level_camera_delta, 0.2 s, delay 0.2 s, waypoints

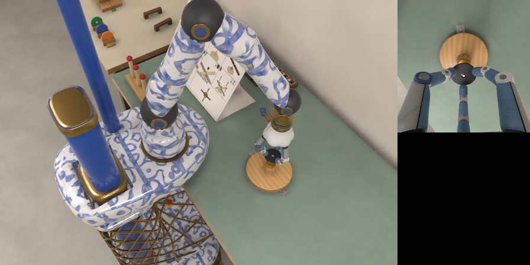R 222 980 625, 0 100 -1, 100 0 -8, 37, tips 0 -24 146, 23 14 146, -24 13 146. Base. Camera 1103, -2 81 59, 100 2 0

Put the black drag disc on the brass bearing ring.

R500509500500500500486t500508497i490494496m511494496 B500500500
